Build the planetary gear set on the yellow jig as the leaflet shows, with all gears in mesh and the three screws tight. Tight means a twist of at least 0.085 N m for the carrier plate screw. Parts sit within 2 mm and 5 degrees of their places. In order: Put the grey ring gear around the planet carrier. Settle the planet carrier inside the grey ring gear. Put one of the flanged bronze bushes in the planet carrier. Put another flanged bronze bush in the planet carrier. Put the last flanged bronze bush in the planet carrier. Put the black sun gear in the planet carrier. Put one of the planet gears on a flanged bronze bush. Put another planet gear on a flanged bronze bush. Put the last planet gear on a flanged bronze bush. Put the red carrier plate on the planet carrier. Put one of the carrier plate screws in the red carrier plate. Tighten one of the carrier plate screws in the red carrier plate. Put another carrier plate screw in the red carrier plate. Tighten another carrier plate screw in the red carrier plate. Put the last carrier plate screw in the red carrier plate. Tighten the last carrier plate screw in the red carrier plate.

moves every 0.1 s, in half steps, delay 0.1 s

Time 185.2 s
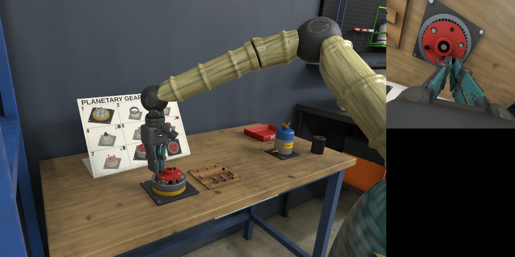C518 R468602449500600499426500433009e578498433

R493496496500452500505
R489496489500408500500e509534533
R493502484500390500500e514544540
R496502482500386500500e514542537
R499500479500386500500e515538533
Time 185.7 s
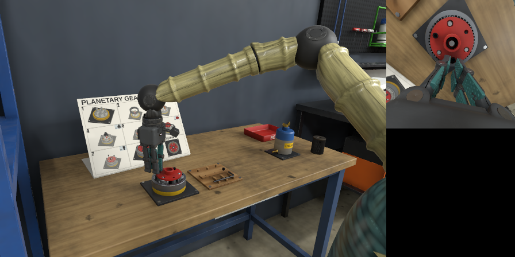C518 R466601447501600500474500403014e579504438

R503500480499386499500e517538531
R507500482497388500500e518540533
R510500487499402501486e519534529
R503500497500476500500e504508507
R493500507500560500500
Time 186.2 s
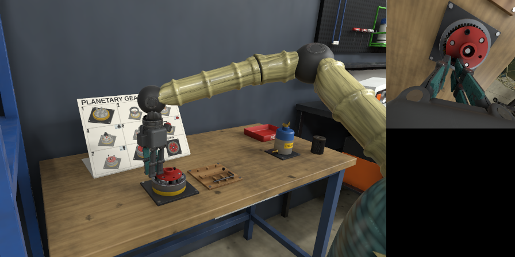C518 R467601443500600500570500429010e584514447

R491500514500602500500e481466471
R493500518501614499500e481464469
R497500520501616499500e482462467
R501500518503614500500e486458463
R505500517504612499500e485454459
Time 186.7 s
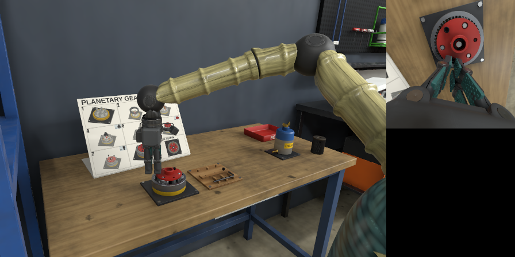C518 R466601446501600499492499400009e580507440

R508498517504608499510e485456459
R503498506501536499505
R494500491501444499500
R492502486500396500500e509538533
R495500483500386500500e515544538
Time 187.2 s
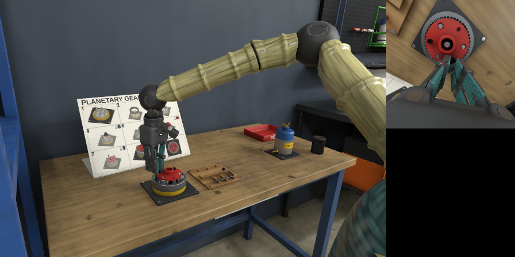C518 R466602448501600499450500413014e578502436

R500500480500386500500e515540536
R503500480500386500500e517538534
R506500480500388500500e517538531
R510500485499394499486e519536529
R504500493499456499500
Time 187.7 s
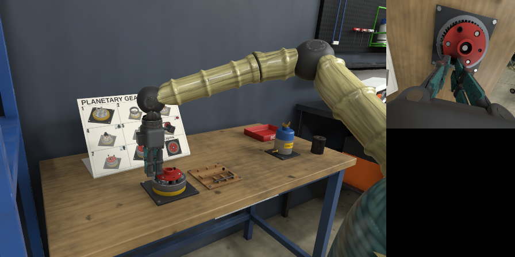C518 R466601443501600500553500415014e583513445

R494500506500546500500
R490500513501598501500e485468476
R491500517501612501500e485466473
R496500518500614500500e482462467
R500500520501614499500e485460464
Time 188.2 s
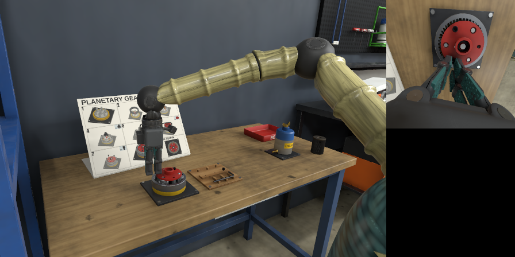C518 R466601445500600500519500402008e581509443

R504500518503614500500e485458462
R508498517503612500510e488456459
R504498507503552500506e493478479
R496500496501460499500e501512510
R493502487501404499500e508534531
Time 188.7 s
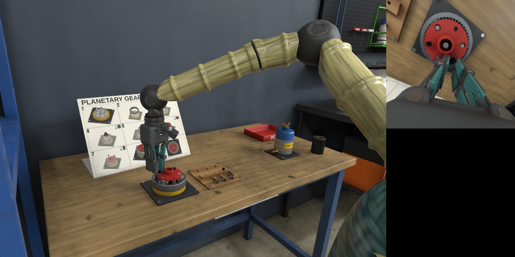C518 R467601449500600499439500421014e579502436

R495500483500388500500e512540536
R497500480500386500500e514540534
R502500479500386500500e517540534
R506500480500386500500e517538531
R510500485499388499500e518536530
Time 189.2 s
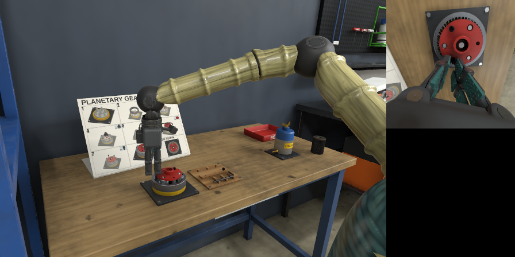C518 R466601444501600500530500404014e582510443

R506500492499442499486
R496502504500530500500
R491500511500590500500e486472477
R491500517501612501500e485468473
R496500518501614501500e485462467
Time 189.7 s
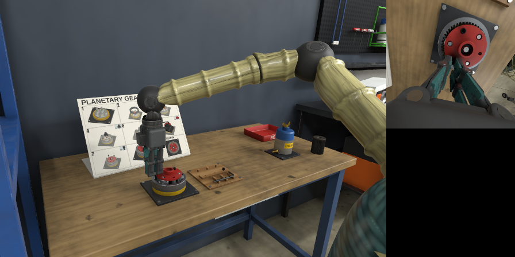C518 R466601444501600500544499410009e582512445

R498500518503614500500e485458464
R504500518503614500500e485456462
R508498517503614500500e486454460
R507498510501570499510
R497500497501478499506
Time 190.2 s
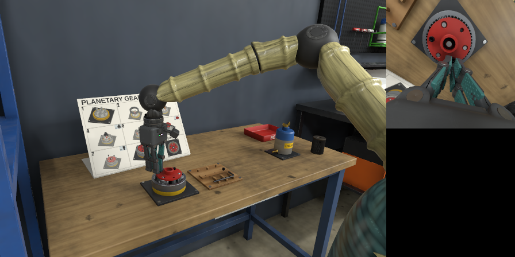C518 R467601449500600499440499420008e579501435

R492500486501410499500e507532527
R493500484500388500500e514542537
R497500483500386500500e515542536
R500500480500386500500e515540533
R505500479499388499500e517538531
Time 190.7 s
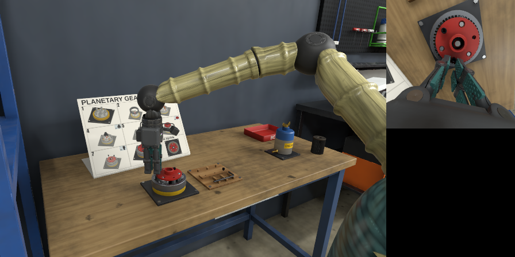C518 R466601446500600500504500400015e581508441

R509500483499390499500e518538530
R507500490499424501486
R499502501500510500500
R491500511500582500500e485472479
R490498515500610500500e483466474
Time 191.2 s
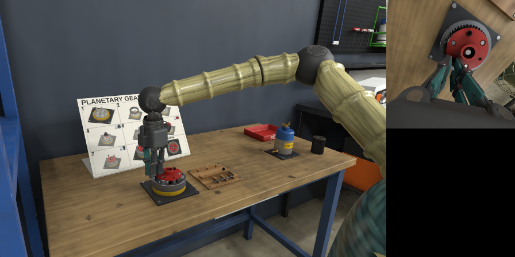C518 R467602443501600500557500418009e583513445

R496498518501616499500e483462469
R498498518503616500500e485458464
R504498518503614500500e486456463
R507498518503612500500e486454460
R507498513503584497510e488466467
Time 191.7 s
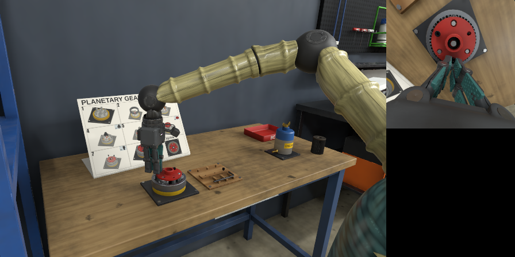C518 R466602448500600499453499412009e579502436

R500498500503498497505e497498497
R492498489501420499500e505526523
R493500484500390500500e511540534
R496502482500386500500e512542536
R500500480500386500500e515540533
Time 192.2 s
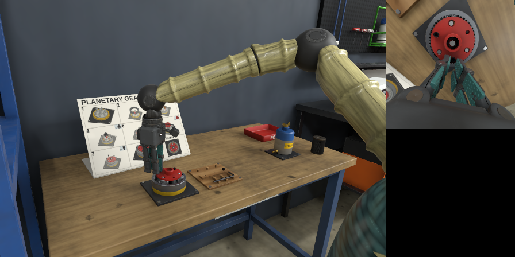C518 R466601447501600500478500402014e580506439

R505500479500386500500e515538530
R509500483499388499500e518536530
R510500487499402499500e517532526
R506502492500442500500
hold
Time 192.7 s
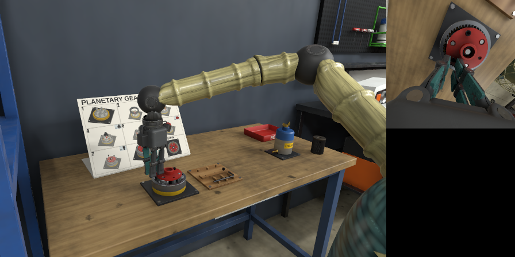C518 R467601443501600500573500432014e584516448

hold
hold
R496500507500546500486
R490500513500592500500e485472479
R489498514500610500500e483468474
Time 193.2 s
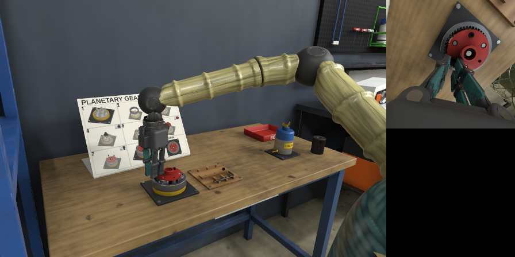C518 R467602443501600500569500428012e584515447

R491496517501614501500e485462470
R496496518501614501500e485460467
R500496520503614500500e486458463
R504496518503614500500e486456460
R507496516503604500510e488456462
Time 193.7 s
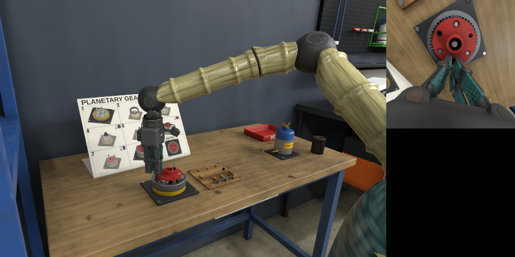C518 R466602447501600499470499405008e580506439

R500496506503528500506e494486489
R492496491501438499500
R493498487500394500500e509538533
R496502482500386500500e514542537
R499500482500386500500e514540534
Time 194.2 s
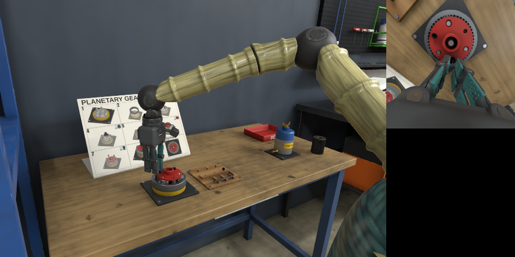C518 R466601447501600499472500404015e580505439

R503500480500386500500e514540531
R507502482500388500500e518538530
R510500485500396500486e517534526
R503500494499466499500e506512509
R493500507500554500500
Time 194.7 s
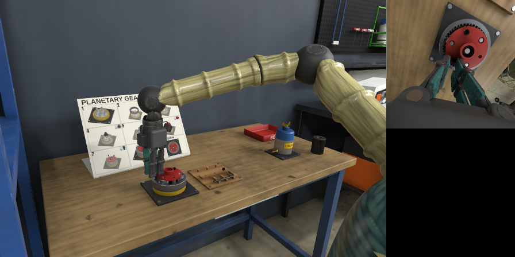C518 R467601443500600501570500428015e584515447

R490500513500600500500e483466474
R491500517500612500500e485466473
R496500518501616501500e483462469
R500500520503616500500e486458466
R504500518503616500500e486456463
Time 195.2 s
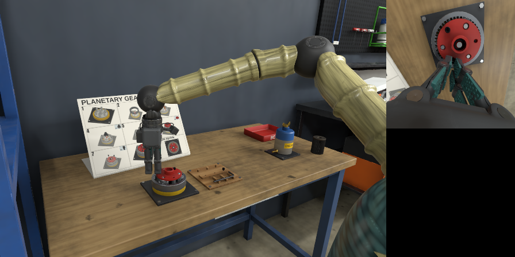C518 R466601447500600499485499401008e580506440

R508498517503612500510e486456460
R503500506501544499506e493482482
R493500493501450499500
R492500489500400500500e508534531
R495500483500388500500e514542537
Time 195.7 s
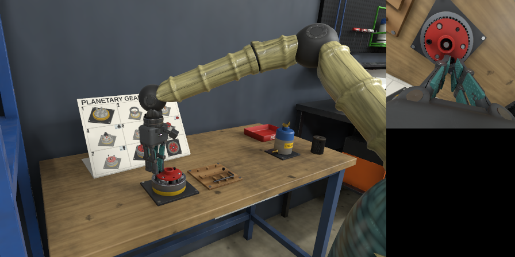C518 R466602448501600499448500414014e579503437

R500500480500386500500e517542534
R503500480500386500500e517540531
R506500480500386500500e518536530
R509500483499390501486e518534527
R504500493499450499500e508518514
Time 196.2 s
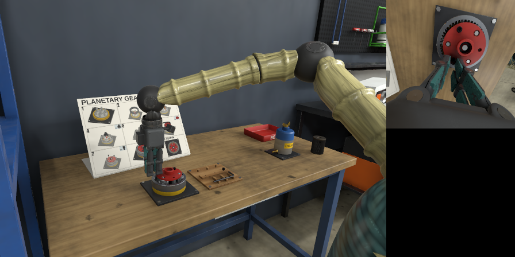C518 R466601444501600500552500414014e583514446

R496500504500538500500e492490491
R491500514500594500500
R493500518500612500500e482462470
R497500520501616499500e485462470
R501500518503614500500e485460467
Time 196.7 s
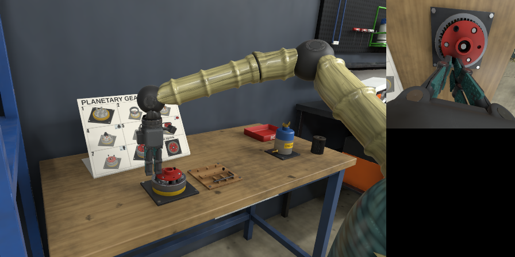C518 R466601445500600499522499402009e582511444

R504498518504614499500e486456463
R508498517503614497500e486456460
R506498509501562499510
R497498494503468500505
R492498486501406499500e507532527
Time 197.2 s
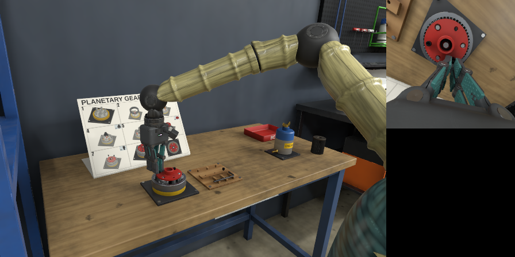C518 R467602449500600499434499425009e579502436

R493500482500388500500e509544535
R497502483500386500500e514542534
R503500480500386500500e514538531
R506500480499386499500e515536530
R509500483499388499500e517538528
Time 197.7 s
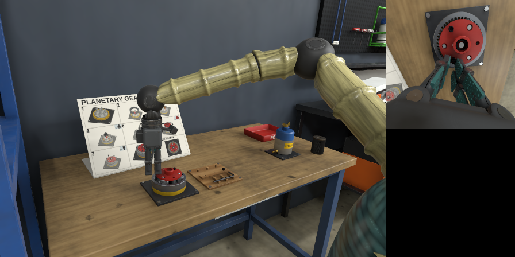C518 R466601445500600500527500404014e582511444

R506500492500432500486
R497500503500520500500
R490500510500586500500e485472479
R490500515500610500500e483466474
R493498518501616501500e485462470
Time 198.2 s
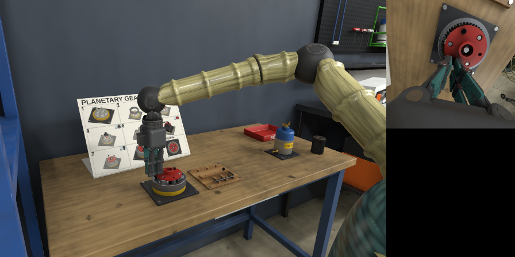C518 R466601444501600500546499411008e583513445

R498498518503616500500e486460466
R501498518503614500500e488458464
R505498517503614500500e488454462
R506498511503578500510e489466472
R497498500501490499506e499502501
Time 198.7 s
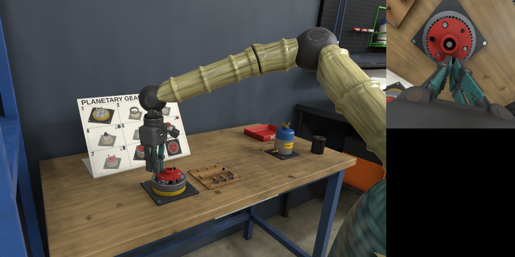C518 R467602449500600499443499418008e579503437

R492500489501416499500
R493502484500390500500e509540533
R497498480500386500500e515542536
R500500480500386500500e515540533
R504502482500386500500e515538530
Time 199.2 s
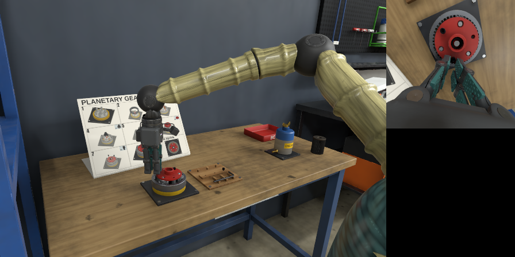C518 R466601446501600500502500400014e581509442

R509502483499388499500e517538528
R509500489499418499486e514528520
R500498500499502501500
R491500508500576500500e488474481
R490500515501608499500e482466473
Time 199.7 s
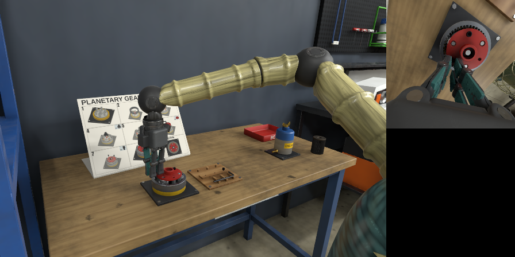C518 R467601443500600500558499419009e583514446

R493498518501614501500e485462470
R498498518501616501500e488460467
R503498520503616500500e486458466
R507498518501614499500e486456463
R508498514503602500500e489458463
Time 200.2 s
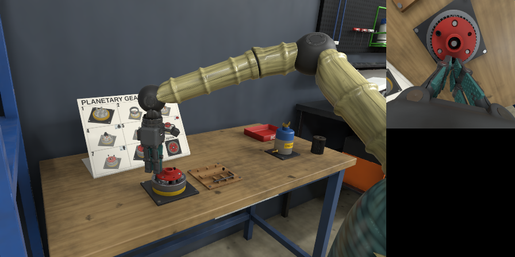C518 R466602448500600499465499406009e580506440

R507498507503562500500
hold
R500498500
hold
R499498499500488500510
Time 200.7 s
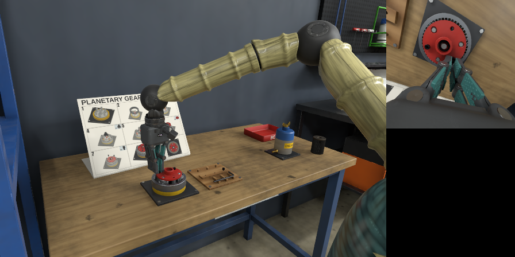C518 R467602450500600500425500434008e579500434

R493498493500446500506
R492500486499406499500e508538534
R492502483499388499500e511546540
R496502482500386500500e512542536
R500500480500386500500e514540531
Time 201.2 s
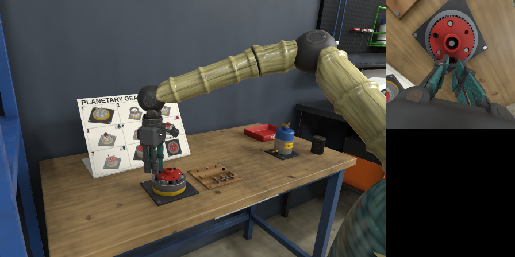C518 R466601447501600500476500403018e580507440

R505500479500386500500e515538530
R509502483497388500500e517538528
R510500487497406500486e515532524
R501500496500478500500e503508506
R493500507500556500500
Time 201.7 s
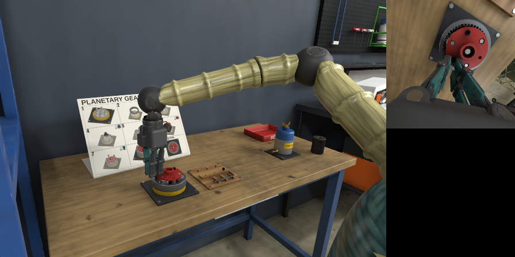C518 R467601443501600500571499429009e585517448

R490500513500590500500e483470477
R493500513501590499500e486472477
R497500508503556500500
R500500503501518501500
hold
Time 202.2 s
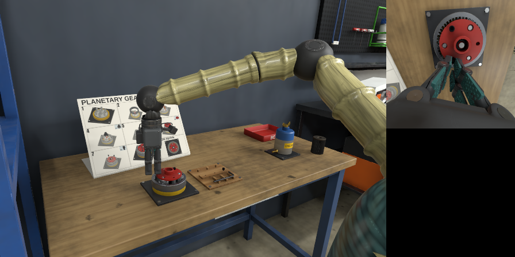C518 R466602445501600500518500402008e581511444

R500500500500500500500
hold
R500500500500500500500
R499500501500508500500
R500500503500518500500
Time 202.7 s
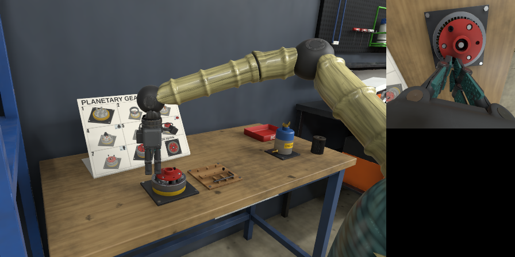C518 R466602445500600500516500401008e582511444

R499500504500522500500
R499500504500524500500
R500500503501524499500
R500500503503522500500e499494496
R501500504500524500500
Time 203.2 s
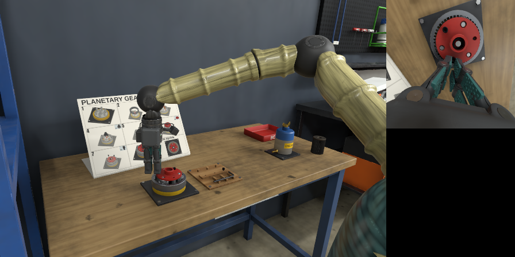C518 R466602446501600500497500400008e581509442

R501500504500524500500
hold
hold
R500500500500502500500
hold
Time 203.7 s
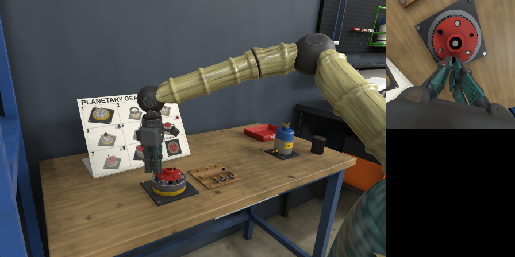C518 R466602447501600500483500401008e580508441

R500500500500502500500
R500500503500510500500
R500500503500518500500
R500500503500522500500
R501500504500524500500
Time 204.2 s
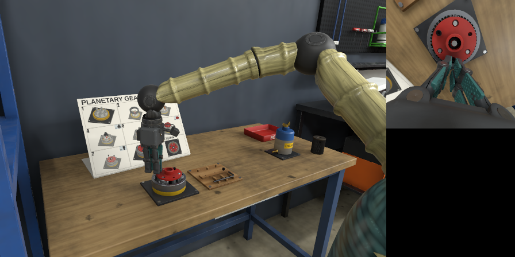C518 R466602447501600499476500403009e580507440

R501500504501524499500
R501500504503524500500e499494496
R501500504501524501500
R501500504500522500500
R501500501500512500500
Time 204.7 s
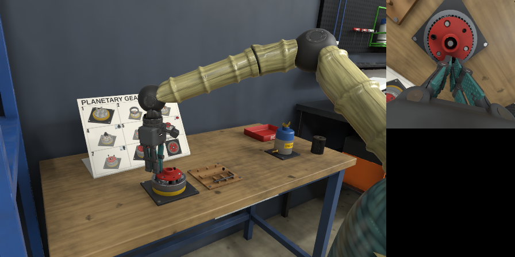C518 R466602448500600500455500411009e580505439

hold
hold
R500500500500500500510
R500500500500500500508
hold
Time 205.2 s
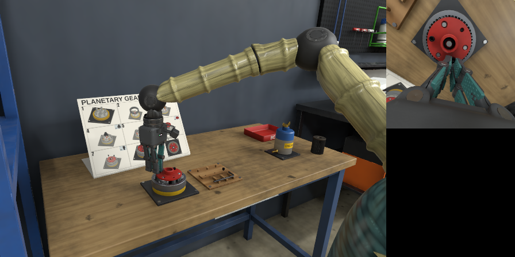C518 R466602449500600500450500413009e580504438

hold
R499490499
R500472500
R511462506501498501500
R531462515503494503500
